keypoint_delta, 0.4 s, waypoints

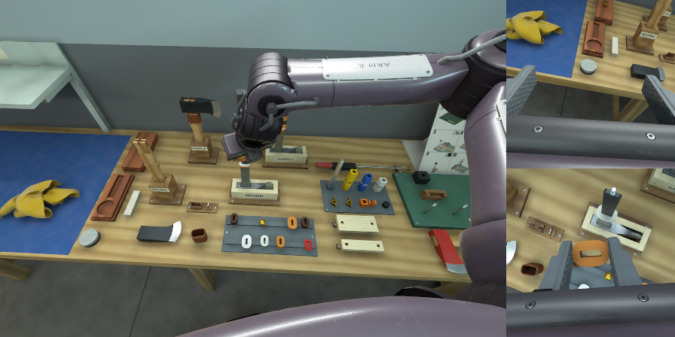R -27 454 404, -19 89 43, 92 0 39, 35. L -573 456 10, 4 42 91, 99 -10 1, 110. Base. Head -13 52. Camera 760, 0 79 62, 100 0 0

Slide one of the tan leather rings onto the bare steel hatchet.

R484466535533501524532501491 L500500500501500500501499500 B500500500 E503500
